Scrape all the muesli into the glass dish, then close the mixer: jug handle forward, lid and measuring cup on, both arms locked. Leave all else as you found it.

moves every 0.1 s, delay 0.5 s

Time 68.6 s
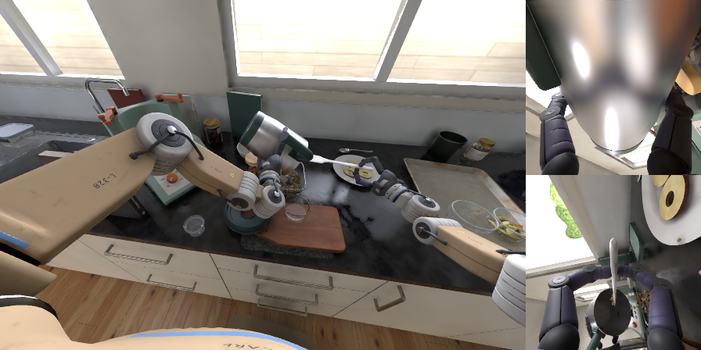C544 R592609378462505592481597486002t500491627i500510632e605577263 L509586377508492599445583511126t500579643i500428647e453546317 E514543

R473467494502500475500
R474468494502499475500
R474469494503498475500
R475472494505497476500
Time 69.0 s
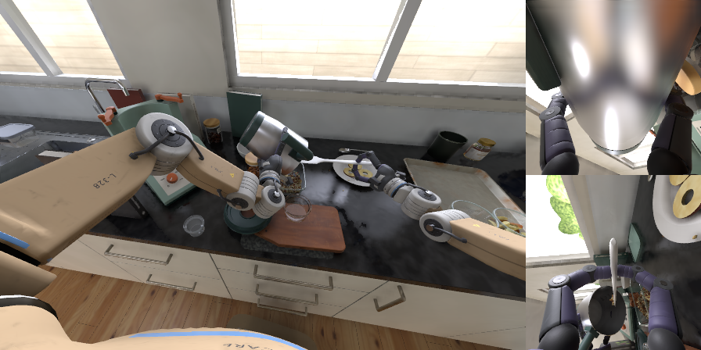C544 R586602377464511593499599488002t500491627i500510632e615567262 L509586377508492599445583511126t500579643i500428647e453546317 E514543

R476480496508493479500
R478488498511488482500
R480493499513485484500
R482494499513484485500
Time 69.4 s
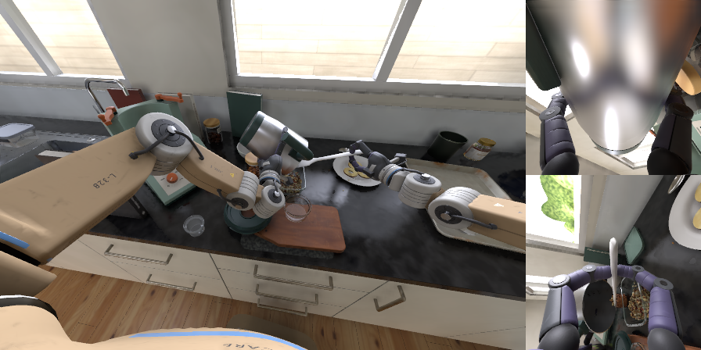C544 R576590375469520593534594491002t500491627i500510632e619550263 L509585377508492599445583511126t500579643i500428647e453546317 E514543

R481494499513484485500
R481494499513484486500
R481494499513484486500
R483494499512486486500 Li500551503
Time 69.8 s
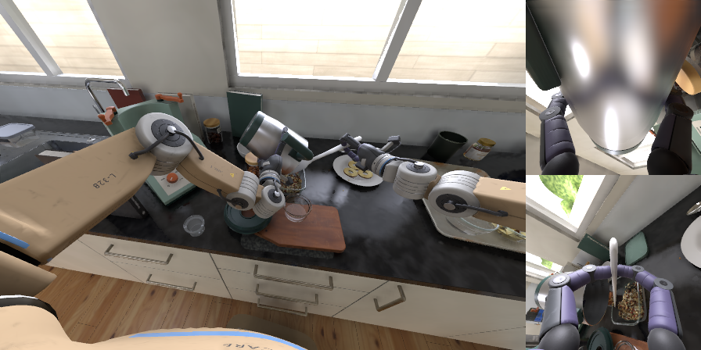C544 R567582374467519592562578506002t500491627i500510632e618543266 L509585377508492599445583511126t500579643i500428647e453546317 E514543

R485494499510488488500
R487495499508490491500
R491496498506493493500
R493497498504495495500
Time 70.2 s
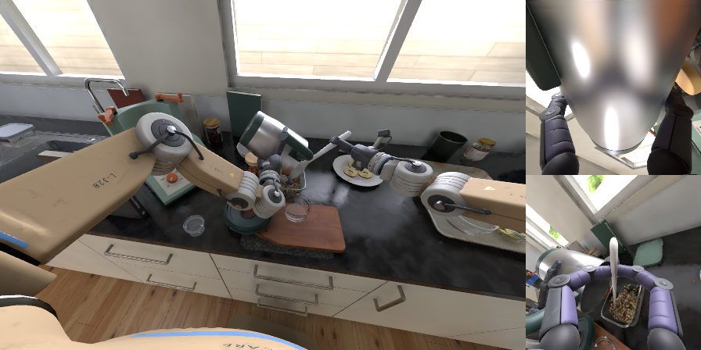C544 R558580374449512585573559535002t500491627i500510632e614544268 L509585377508492599445583511126t500579643i500428647e453546317 E514543

hold
R498498498
hold
hold
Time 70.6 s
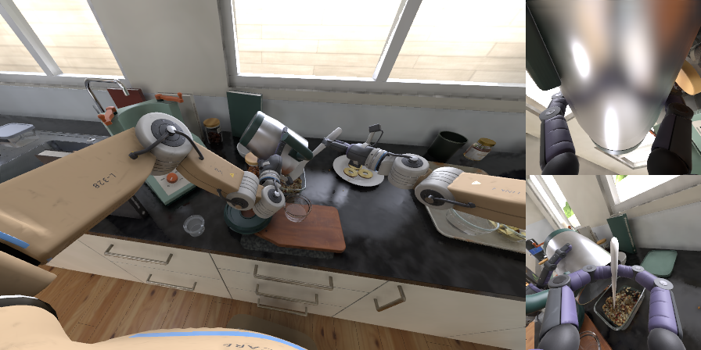C544 R553579374437510577573541554002t500491627i500510632e610545272 L509585377508492599445583511126t500579643i500428647e453546317 E514543

hold
hold
hold
R500499499
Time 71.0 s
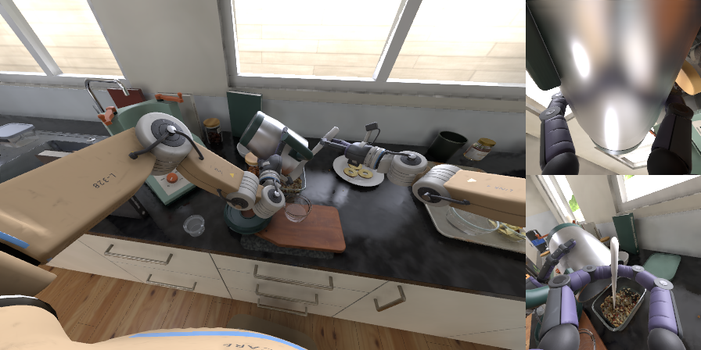C544 R550578374433510574572534560002t500491627i500510632e609545272 L509585377508492599445583511126t500579643i500428647e453546316 E514543

hold
hold
R499498498
hold
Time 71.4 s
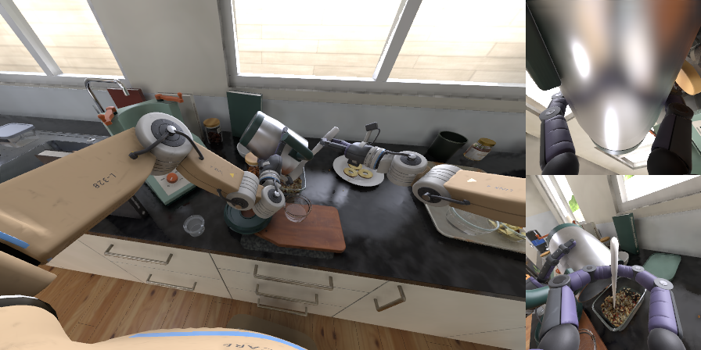C544 R550578374433510574572534560002t500491627i500510632e609545272 L509585377508492599445583511126t500579643i500428647e453546317 E514543

hold
hold
hold
hold
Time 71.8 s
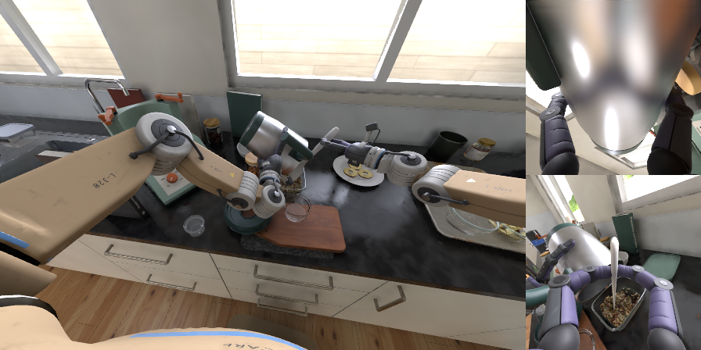C544 R551579374433510574572534560002t500491627i500510632e609545272 L509585377508492599445583511126t500579643i500428647e453546316 E514543

hold
hold
hold
hold
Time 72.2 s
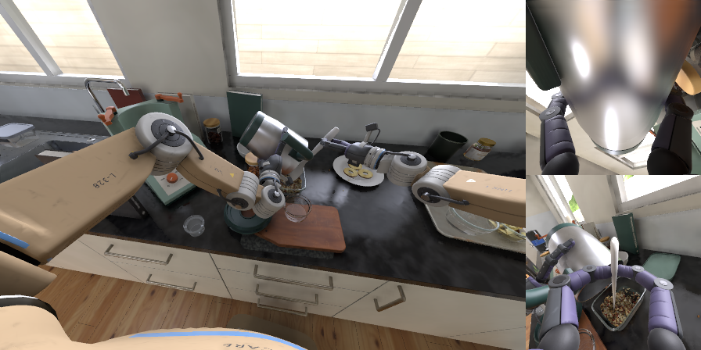C544 R551579374433510574572534560002t500491627i500510632e609545272 L509585377508492599445583511126t500579643i500428647e453546317 E514543

hold
hold
hold
hold
hold
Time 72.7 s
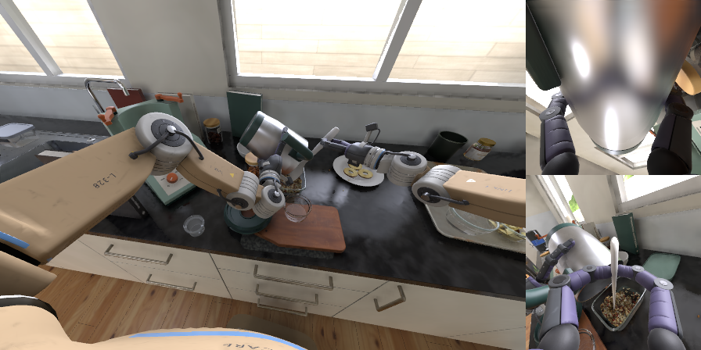C544 R551579374433510574572534560002t500491627i500510632e609545272 L509585377508492599445583511126t500579643i500428647e453546317 E514543

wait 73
Rt500512492i500477483
hold
hold
hold
hold
hold
hold
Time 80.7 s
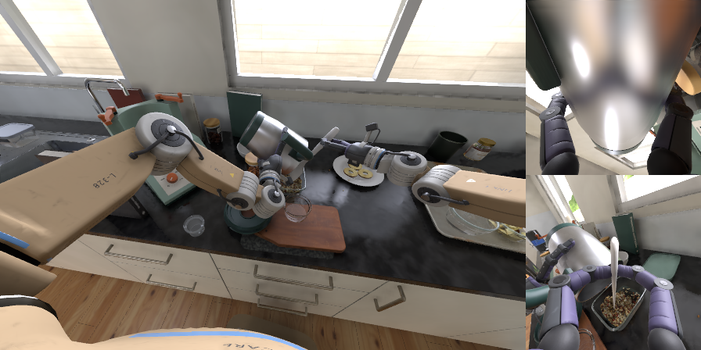C544 R551579374433510574572534560002t500491627i500510632e609545272 L509585377508492599445583511126t500579643i500428647e453546317 E514543

hold
hold
hold
hold
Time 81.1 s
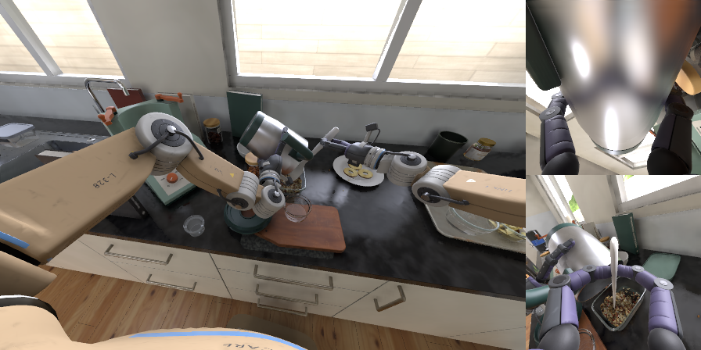C544 R551579374433510574572534560002t500491627i500510632e609545272 L509585377508492599445583511126t500579643i500428647e453546317 E514543

hold
hold
hold
hold
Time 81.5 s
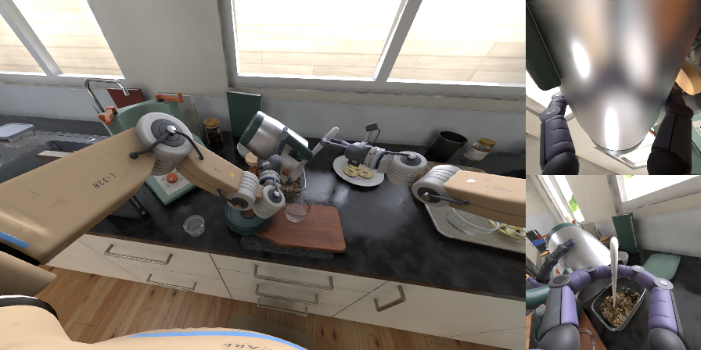C544 R551579374433510574572534560002t500491627i500510632e609545272 L509585377508492599445583511126t500579643i500428647e453546317 E514543

hold
hold
hold
hold
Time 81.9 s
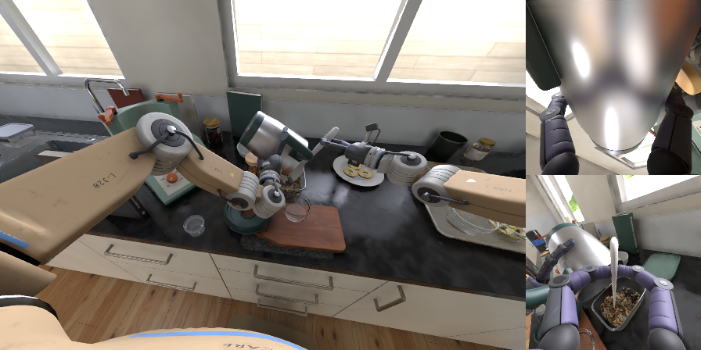C544 R551579374433510574572534560002t500491627i500510632e609545272 L509585377508492599445583511126t500579643i500428647e453546317 E514543

hold
hold
hold
hold
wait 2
